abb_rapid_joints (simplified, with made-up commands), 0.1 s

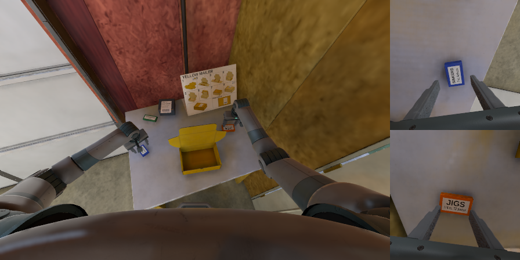R joints 31 11 -21 62 18 -77 9, 704 -243 59, 21 1 -98, -7 100 0, 70. L joints 22 41 -50 96 32 -80 83, 528 342 63, 15 13 -98, -66 75 0, 76. Torso joints 942. Base. Head 0 57. Camera 126 1 893, 54 0 -84, 0 -100 0
T_ROB_R: MoveAbsJ [31.4,11.0,-21.1,61.8,17.9,-76.8,8.8], v10, fine, tool0;
T_ROB_R: g_MoveTo 70.0;
T_ROB_L: MoveAbsJ [22.4,41.1,-49.7,95.7,32.1,-79.8,83.0], v10, fine, tool0;
T_ROB_L: g_MoveTo 75.9;
Set_torso [941.9];
Set_base [0.0,0.0,0.0];
Set_head [-0.1,57.3];

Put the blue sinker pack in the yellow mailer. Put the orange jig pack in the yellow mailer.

T_ROB_L: MoveAbsJ [22.0,40.9,-49.8,95.2,31.6,-79.1,83.0], v40, fine, tool0;
Set_base [0.2,-0.2,0.0];
